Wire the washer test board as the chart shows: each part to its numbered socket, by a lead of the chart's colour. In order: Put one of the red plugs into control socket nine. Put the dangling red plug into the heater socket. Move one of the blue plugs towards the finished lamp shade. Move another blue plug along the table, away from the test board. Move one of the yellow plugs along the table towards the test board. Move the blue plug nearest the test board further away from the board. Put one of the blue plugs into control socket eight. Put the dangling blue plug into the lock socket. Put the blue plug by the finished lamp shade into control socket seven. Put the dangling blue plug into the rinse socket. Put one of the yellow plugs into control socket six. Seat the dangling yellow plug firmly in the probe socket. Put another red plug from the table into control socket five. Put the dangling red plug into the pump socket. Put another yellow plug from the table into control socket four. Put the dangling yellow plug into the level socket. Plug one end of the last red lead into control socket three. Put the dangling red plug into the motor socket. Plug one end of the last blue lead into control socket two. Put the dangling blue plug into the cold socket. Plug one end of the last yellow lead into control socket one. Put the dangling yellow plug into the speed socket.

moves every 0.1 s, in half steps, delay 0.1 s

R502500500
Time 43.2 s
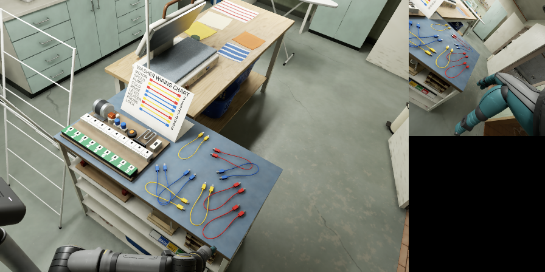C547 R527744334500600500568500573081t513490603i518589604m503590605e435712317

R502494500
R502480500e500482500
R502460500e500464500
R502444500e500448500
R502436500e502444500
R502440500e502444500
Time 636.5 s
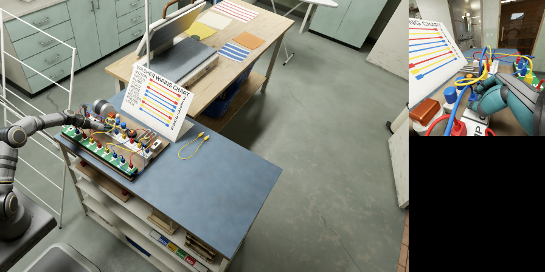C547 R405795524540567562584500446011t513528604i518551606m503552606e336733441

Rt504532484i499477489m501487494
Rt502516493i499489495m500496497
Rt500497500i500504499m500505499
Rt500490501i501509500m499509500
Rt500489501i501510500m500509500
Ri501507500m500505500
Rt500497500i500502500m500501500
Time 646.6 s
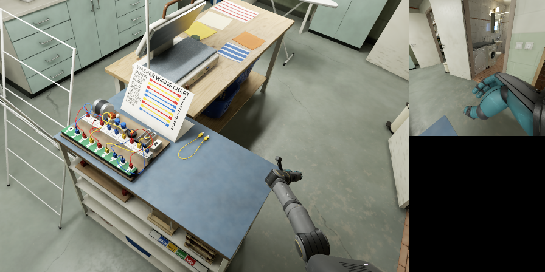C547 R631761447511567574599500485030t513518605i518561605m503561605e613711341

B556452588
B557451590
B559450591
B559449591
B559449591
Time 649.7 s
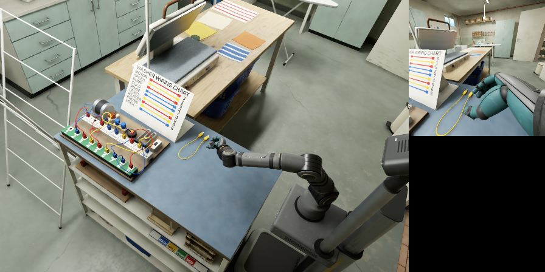C547 R540761480439566543553495585030t513518605i518561605m503561605e628710416

R506516532546458472500
R507518536547454468500
R504522540546452464500
R502526543544452462500
R499532549541452459500
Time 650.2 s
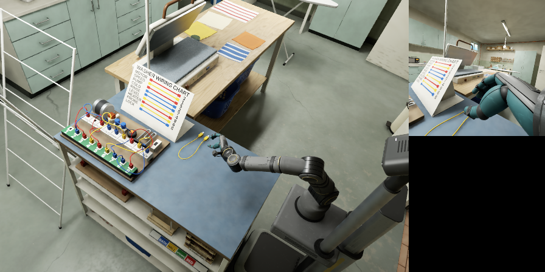C547 R541764486439565546523459588030t513518605i518561605m503561605e629710413

R496536554539452457500
R490542561534450454500
R487548567528450450500
R481552574523450447500
R477556577515454446500
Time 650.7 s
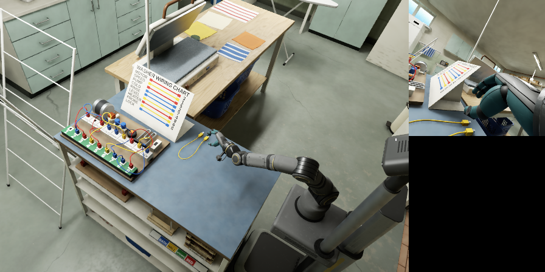C547 R539772496444571543478437575030t513518605i518561605m503561605e624714416

R476556583508458440500
R476556583500466437500
R480552584493474433500
R484548582487482432500
R491542576482488433500
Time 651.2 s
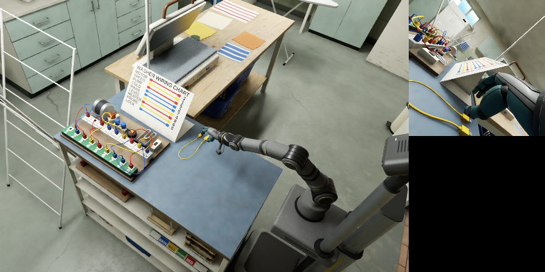C547 R535785512468588534435453560030t513518605i518561605m503561605e619718434

R499536567479494439500
R506528552479496449500
R509522538481498462500
R510516524485498473500
R507510516491498484500
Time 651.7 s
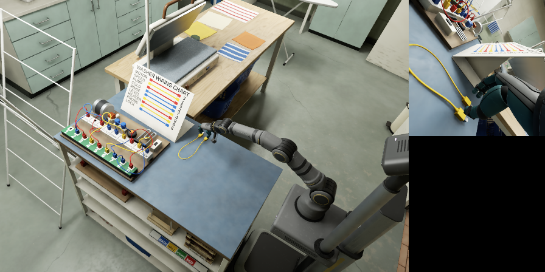C547 R536793524505598521420491560030t513518605i518561605m503561605e616732453

R505504507496498491500
R502502502
hold
R502500502
hold
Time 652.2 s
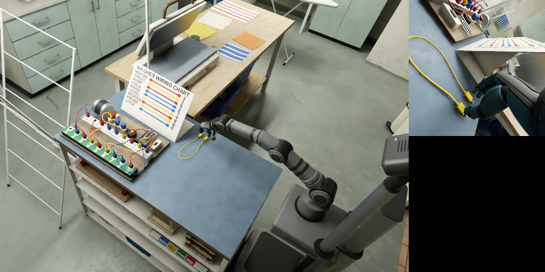C547 R537794526512598517419500559030t513518605i518561605m503561605e615738456

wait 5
R500498498
hold
hold
hold
hold
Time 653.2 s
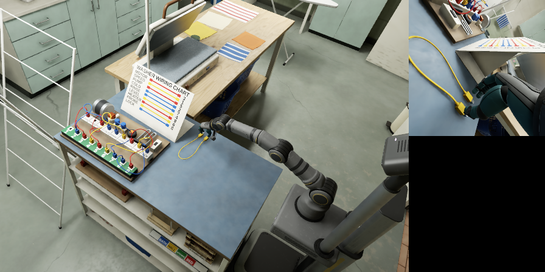C547 R537794525512598517419500559030t513518605i518561605m503561605e615737456

R511518508
R518536514498502500500
R521554518
R519560516
R512556511
R507546505
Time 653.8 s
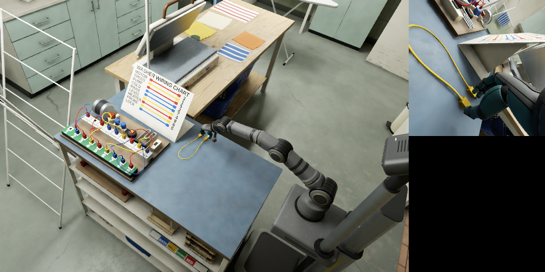C547 R540801528513598516420501560030t513518605i518561605m503561605e616739458

R504534503
R502526502
hold
hold
R502502500
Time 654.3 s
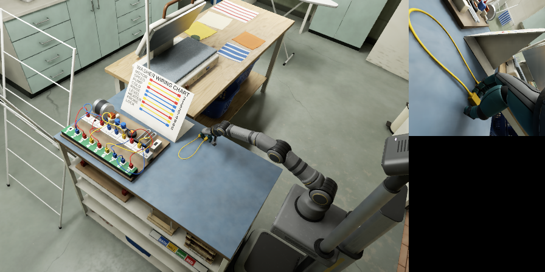C547 R541808528513598516420500560030t513518605i518560605m503561605e615741458

hold
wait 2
Rt500506500i500496500m500495500
hold
Rt500506500i500495500m500495500
Rt500505500i500495500m500495500
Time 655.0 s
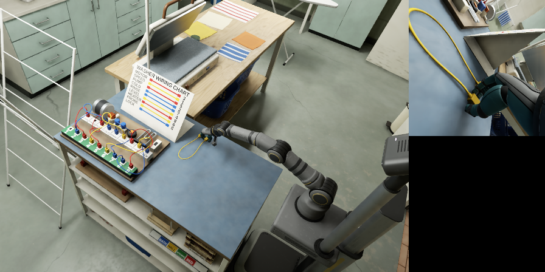C547 R540808528512598516420500560022t513523605i518559605m503557605e615741458

Rt500505500i500495500m500495500
Rt500506500i500494500m500495500
Rt500501500i500494500m500499500
Ri500493499
Rt500509497i500495498m500496498
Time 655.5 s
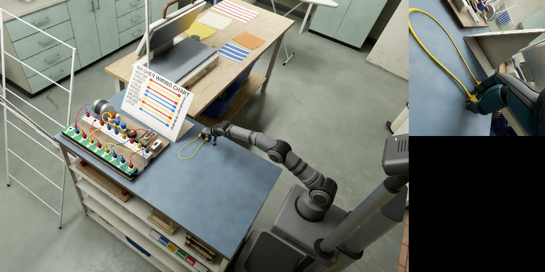C547 R540808528512598516420500560015t513526605i518554606m503553606e615741458

Rt501517495i500492497m500494498
Rt502522492i499490496m500493497
Ri499489496
Rt502519493m501492497
hold
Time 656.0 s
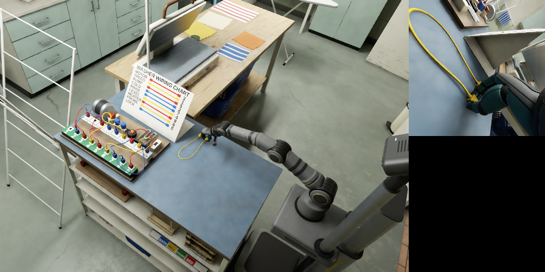C547 R541808528512598516420500560012t513528605i517553605m503552606e615741458

hold
R502486500
R500468498500500500500
R499442494502500502500
R497422485503500507500
R496398471504498511500
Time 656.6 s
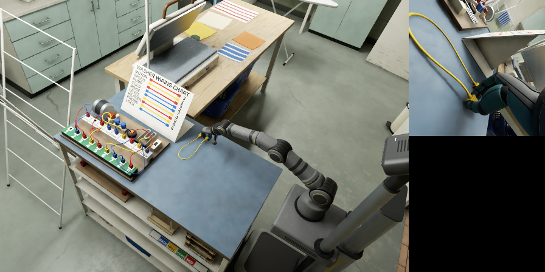C547 R540805528512598516420500560012t513528605i517553605m504552606e616739458

R497378455505496517500
R497360442507496526500
R500352437510496533500
R504348436511494537500
R510346437512494541500
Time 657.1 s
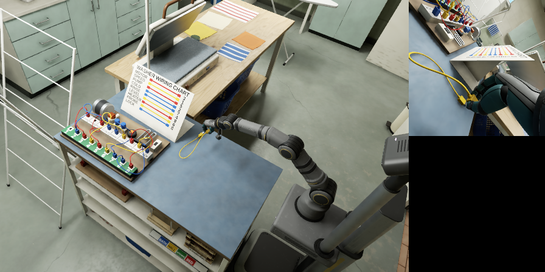C547 R539781520499598521419486558012t513528605i517553605m504552606e622721449

R516346440514494545500
R520346441515494548500
R524346441514494552500
R528348442514492554500
R532350441514492556500
